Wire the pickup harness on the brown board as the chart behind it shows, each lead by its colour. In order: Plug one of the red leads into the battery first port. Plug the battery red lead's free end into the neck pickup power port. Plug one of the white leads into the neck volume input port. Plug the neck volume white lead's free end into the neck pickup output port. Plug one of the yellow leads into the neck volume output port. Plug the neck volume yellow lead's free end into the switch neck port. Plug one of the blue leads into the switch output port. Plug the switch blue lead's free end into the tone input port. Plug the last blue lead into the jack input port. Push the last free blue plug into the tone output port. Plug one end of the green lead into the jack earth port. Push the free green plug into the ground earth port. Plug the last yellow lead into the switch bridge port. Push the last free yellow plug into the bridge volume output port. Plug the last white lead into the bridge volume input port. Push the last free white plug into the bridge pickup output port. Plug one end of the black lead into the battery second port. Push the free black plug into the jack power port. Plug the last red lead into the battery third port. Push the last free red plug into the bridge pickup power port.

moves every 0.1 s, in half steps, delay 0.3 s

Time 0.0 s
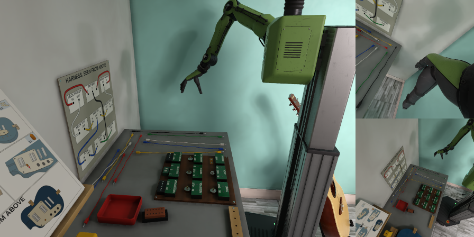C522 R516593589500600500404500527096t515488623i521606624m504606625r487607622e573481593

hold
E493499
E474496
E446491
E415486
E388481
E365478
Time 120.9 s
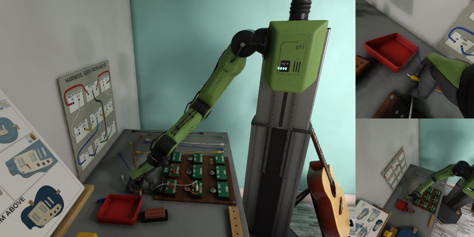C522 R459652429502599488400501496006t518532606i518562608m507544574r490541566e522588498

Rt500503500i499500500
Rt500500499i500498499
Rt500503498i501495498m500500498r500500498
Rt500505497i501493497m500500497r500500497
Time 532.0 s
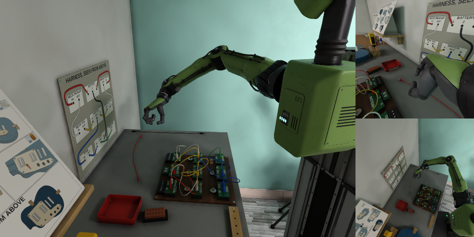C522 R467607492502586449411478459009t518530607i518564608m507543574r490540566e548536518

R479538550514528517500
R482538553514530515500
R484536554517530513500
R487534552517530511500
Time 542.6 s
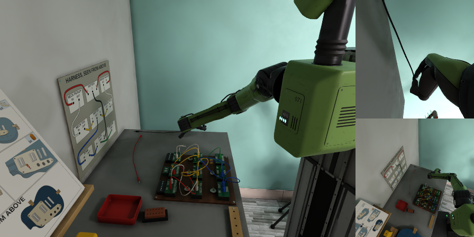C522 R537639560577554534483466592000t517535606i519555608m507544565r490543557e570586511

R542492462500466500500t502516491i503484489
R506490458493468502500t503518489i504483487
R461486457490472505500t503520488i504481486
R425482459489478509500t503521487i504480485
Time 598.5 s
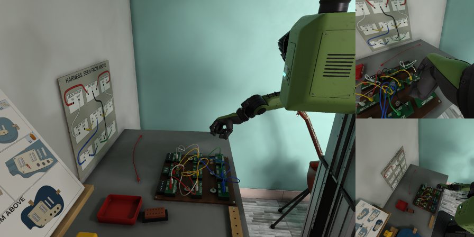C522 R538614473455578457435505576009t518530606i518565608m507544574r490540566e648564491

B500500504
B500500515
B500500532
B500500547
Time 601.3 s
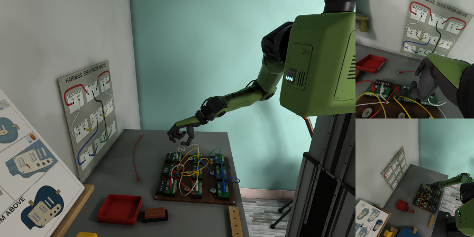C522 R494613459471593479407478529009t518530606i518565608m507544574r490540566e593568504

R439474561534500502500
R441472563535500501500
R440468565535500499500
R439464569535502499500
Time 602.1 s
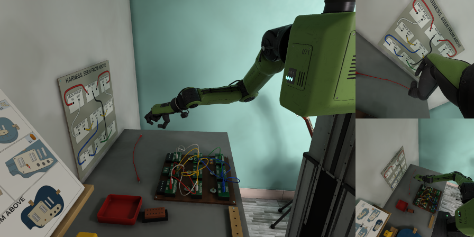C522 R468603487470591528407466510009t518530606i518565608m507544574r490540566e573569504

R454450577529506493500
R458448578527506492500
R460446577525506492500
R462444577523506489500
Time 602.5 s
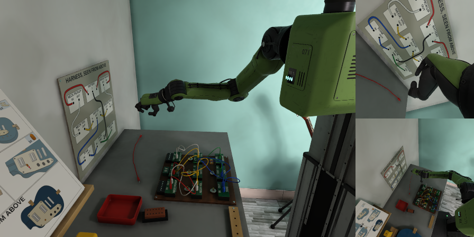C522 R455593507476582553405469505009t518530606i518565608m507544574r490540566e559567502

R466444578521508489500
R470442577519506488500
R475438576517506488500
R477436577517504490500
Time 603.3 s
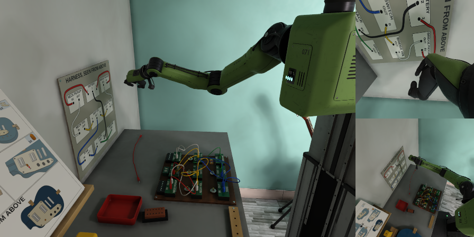C522 R441569539494565576402483506009t518530606i518565608m507544574r490540566e539558500

R498476524
R500490508
R502498500
hold
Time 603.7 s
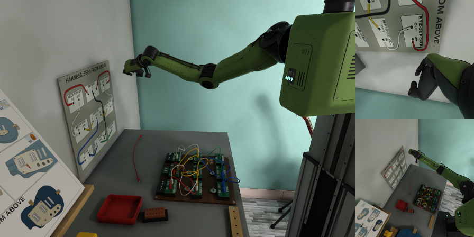C522 R438558553499559581401490506009t518530606i518565608m507544574r490540566e531550499

R502500499500500500500
R500504500
R500512500e500512500
R500520498e500522500
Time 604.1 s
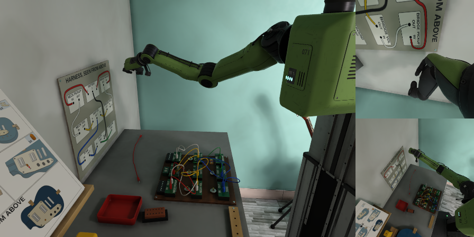C522 R439557553499559581401490506009t518530606i518565608m507544574r490540566e531550499

R500526500e500530500
R500534500e500536500
R500542500e500542500
R500548498e502544500
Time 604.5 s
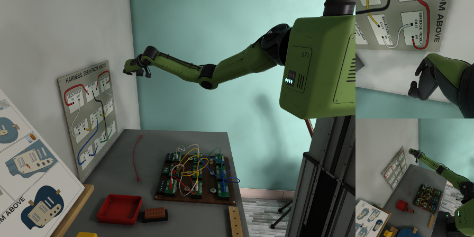C522 R439561553499559581401490506009t518530606i518565608m507544574r490540566e532554499

R499548498e502544500
R498546500e500542500
R500542500e500540500
R500538500e500540500
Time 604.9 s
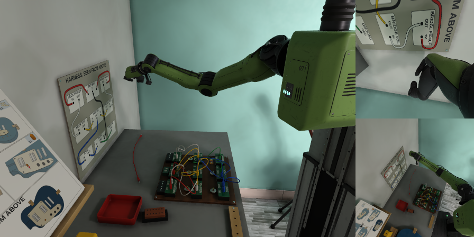C522 R439569553499559581401490506009t518530606i518565608m507544574r490540566e532561499

R500542500e500542500
R500544500e502544500
R500544498e502544500
R500540498e500542500
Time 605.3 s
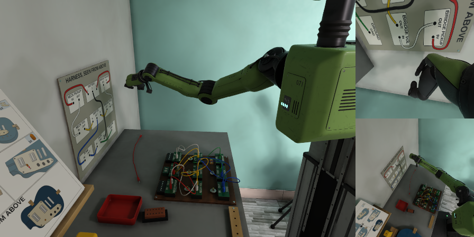C522 R439580553499559581401490506009t518530606i518565608m507544574r490540566e532573499

R500540500e500542500
R500542500e500542500
R500540500e500542500
R500542498e500542500
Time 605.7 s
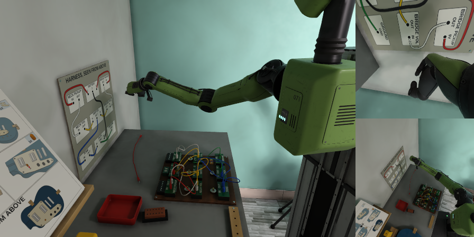C522 R439589553499559581401490506009t518530606i518565608m507544574r490540566e532580499

R499542498e500542500
R500544500e500542500
R500540500e500542500
R500542500e500542500
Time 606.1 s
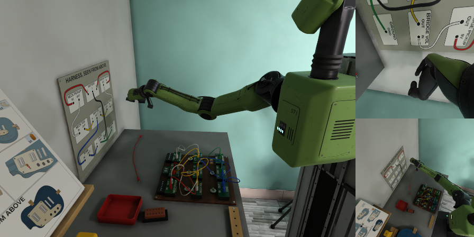C522 R439598553499559581401490506009t518530606i518565608m507544574r490540566e532590499

R500542500e500542500
R500542498e500542500
R500542498e500542500
R500542500e500542500
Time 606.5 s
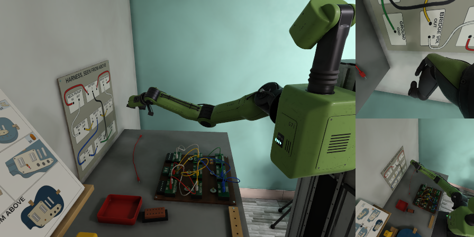C522 R439609553499559581401490506009t518530606i518565608m507544574r490540566e532602499

R500540500e500542500
R500542500e500542500
R500542500e500542500
R500540500e500542500
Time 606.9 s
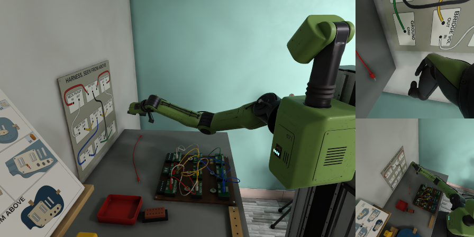C522 R439617553499559581401490506009t518530606i518565608m507544574r490540566e532609499

R498536500e498540500
R499528498e498536500
R500520498e498526500
R502510500e500514500
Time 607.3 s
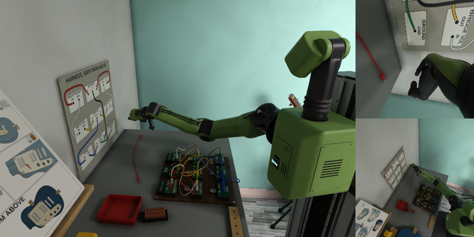C522 R439626553499559581401490506009t518530606i518565608m507544574r490540566e532618499

hold
hold
R500520500t499499500
R502540500498500500500
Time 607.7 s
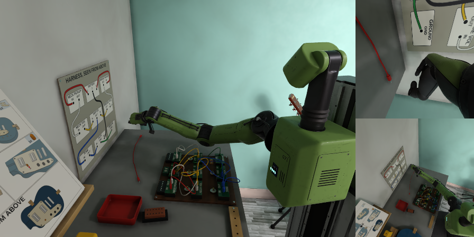C522 R439631553499559581401490506009t518530606i518565608m507544574r490540566e531624499

R504552501496500501500
R503554503496500501500
R501550502
R502546500496498499500
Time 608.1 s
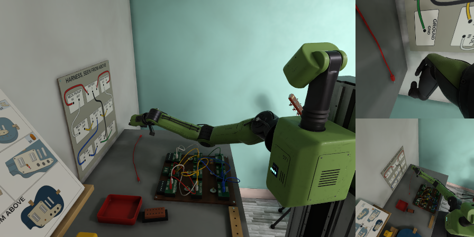C522 R439635553499560580401490506010t517529606i518565608m507544574r490540566e532625499

R502536499
R500528498498500501500
R500518500498500501500
R500512500
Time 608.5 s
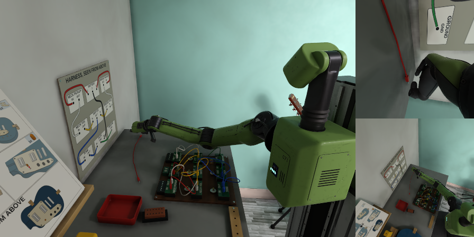C522 R439647554499562578401490506010t517529606i518565608m507544574r490540566e535629498

R500508500
R500506500
Rt502500501
hold
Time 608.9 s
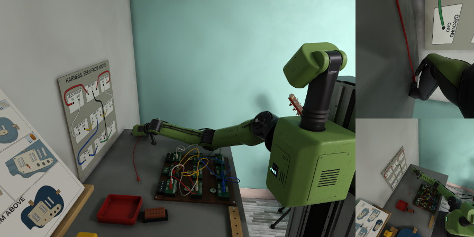C522 R440651554498563578401490506010t516529606i518565608m507544574r490540566e535629498

Rt503500501
R500502502
R498502500t503504500i501496500
Rt502505500i501495500
R500502500t501505500i500495500
Ri500495500
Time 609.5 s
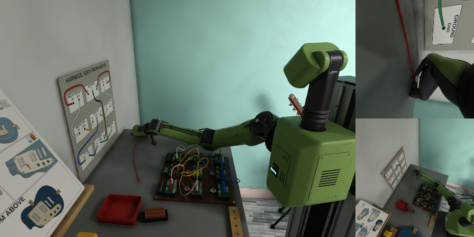C522 R440650554498563578401490506010t516529606i518564608m507544574r490540566e535629498

Ri500495500
Rt501502500i501495500
Rt501503500i500495500
Rt501500500i500499499
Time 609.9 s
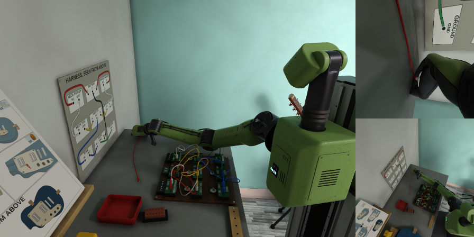C522 R439651553498563578401490506002t516534606i518558608m507544574r490540566e535629498

R501502502t502502498i501497497m500500498r500500498
Rt501504497i501495496m500500497r500500497
Rt501503498i501496497m500500497r500500497
Ri501496498m500500497r500500497
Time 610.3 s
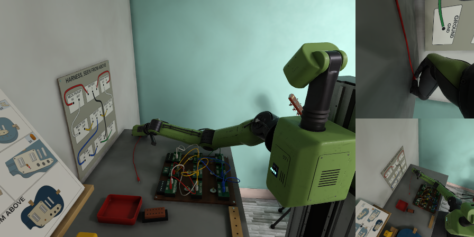C522 R439650553498563578401490506000t516535606i519556608m507544574r490540566e535629498

R500500500t501501500i500497499m500500497r500500497
R500496500i500498499m500500497r500500497
R500490500t501500500m500500497r500501497
R500482500502500500500r500501499
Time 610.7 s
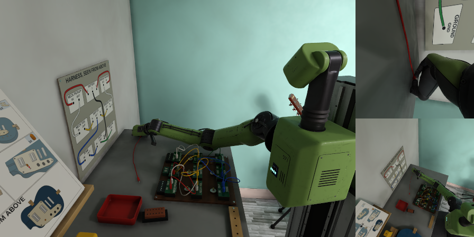C522 R439651554498563578401490506000t517535605i519555607m507544569r490540561e535629498

R500476500i500499499
R500470500502500499500
R500464500504502499500t500502499i501497499m500500501r500500501
R500462498
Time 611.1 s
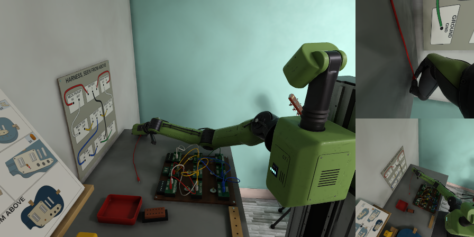C522 R439647554498562578401490506000t518535606i519555607m507544567r490541559e535628499

R502464499504500501500
R502478500
hold
hold
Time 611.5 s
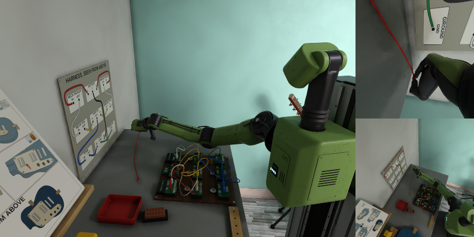C522 R439640554499560580401490507000t518535606i519555608m507544567r490541560e534627499

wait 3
R500498498
hold
hold
R500500500
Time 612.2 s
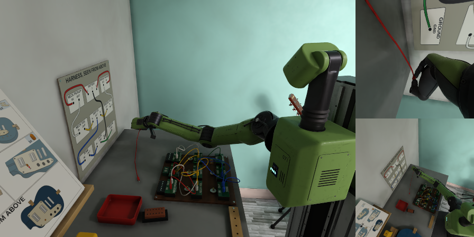C522 R440639554499560580401489506000t517535606i519555608m507544568r490541560e534626500

hold
R499492498503498503500t500504498i500495498
R497476495508492510500t500508496i501492496m500500499r500500499
R498462491515486516500t501510495i502491495m500501498r500501498
R497454487516480518500i502490495m500500497r500501497
R495452480515478520500m500500497
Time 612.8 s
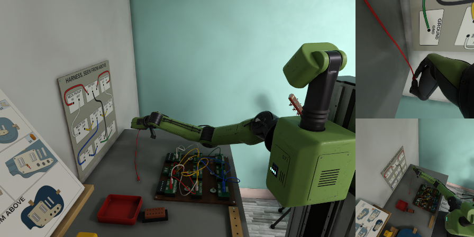C522 R439637553496558581401487505000t517535606i519555608m507544568r490541560e534626500

R496450476515476520500t501510495m500501498r500501498
R498448475516474517500m500501498
R498446477516472517500t502512494i500489493
R496444474515470514500t502510495i500491494
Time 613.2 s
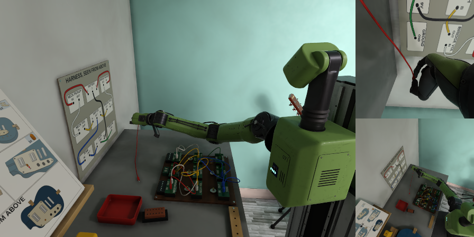C522 R438627550476546585404473488000t517535606i521554608m507544564r490542557e543625506

R499442473514470512500
R499438471512470509500
R497434470513470505500t502513493i497489493
R497430464514468501500t502512493i495490493r500500499
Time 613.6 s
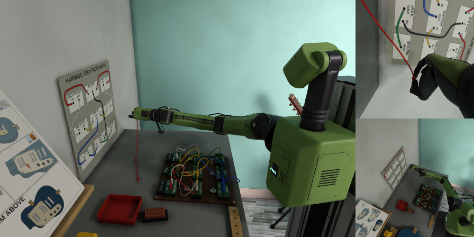C522 R436614545453532583413466464000t517535606i523554608m507545563r490543556e551617514

R495426462513468497500t503510495i497491494
R493420461514470493500
R490414458515474491500
R488412456513480491500
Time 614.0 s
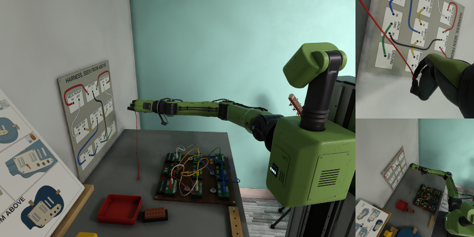C522 R435596536432521570427469439000t517535606i522554608m507545563r490543555e558593522

R485412455508488492500
R484418457506492493500
R485426459503494495500
R488432466
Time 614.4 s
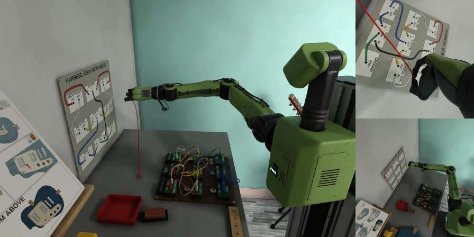C522 R432579527424520561436479427000t517535606i523554608m507545563r490543555e558571521

R489438470498500501500
R493442471
R495444472497500503500
R494448474495500505500
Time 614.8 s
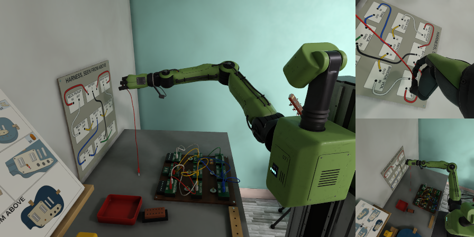C522 R428562518422521559437482424000t517535606i523554608m507545563r490543555e554547511

R496452476495502505500t503511494i498490493
R498456477495500505500
R499458481495500505500
R500462485495500505500i502491495
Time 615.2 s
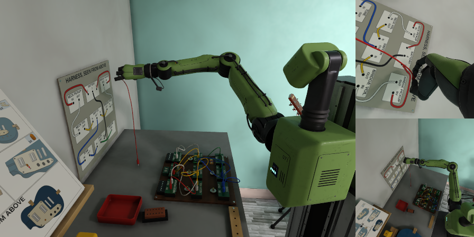C522 R427552513422521559437478425000t517535606i523554608m507545563r490543555e553540506

R501470488495500505500
R500482490
hold
R500498500
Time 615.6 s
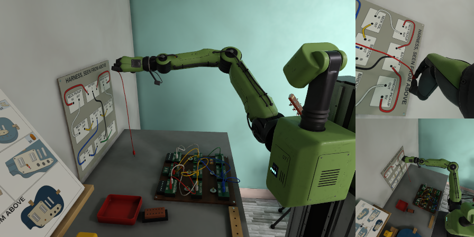C522 R427543509422521559438473427000t519535606i519554608m507545563r490543555e552534501

hold
hold
hold
R500500498498500500500
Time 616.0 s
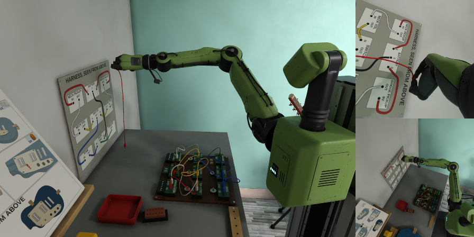C522 R427541508422521558438472427000t519535606i519554608m507545563r490543555e552533500

hold
R500500500500500500500t501510495i502491494
hold
hold
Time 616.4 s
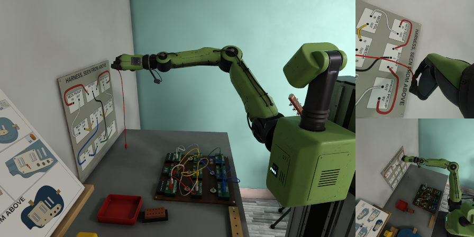C522 R427542508422522558438472427000t519536606i519554608m507545563r490543555e552533500

hold
hold
hold
hold
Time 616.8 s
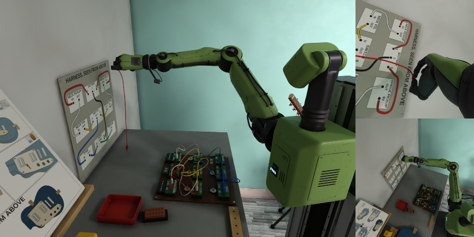C522 R427542508422522558438472427000t518536606i521554608m507545563r490543555e552533500

hold
hold
hold
hold
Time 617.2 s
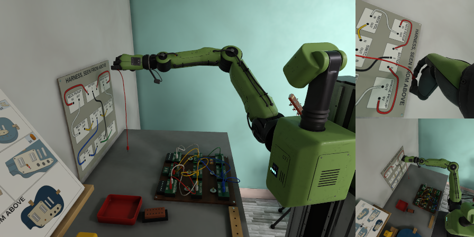C522 R427542508422522558438472427000t518536606i522554608m507545563r490543555e552533500

hold
hold
hold
hold
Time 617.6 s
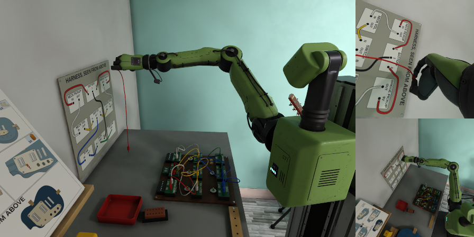C522 R427542508422522558438472427000t518536606i522554608m507545563r490543555e552533500

hold
hold
hold
hold
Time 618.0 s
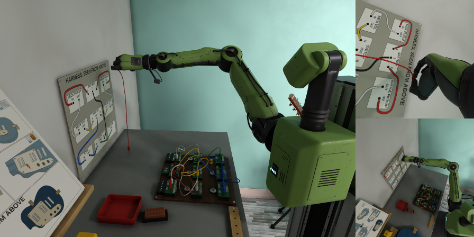C522 R427542508422522558438472427000t518536606i522554608m507545563r490543555e552533500

hold
hold
hold
hold
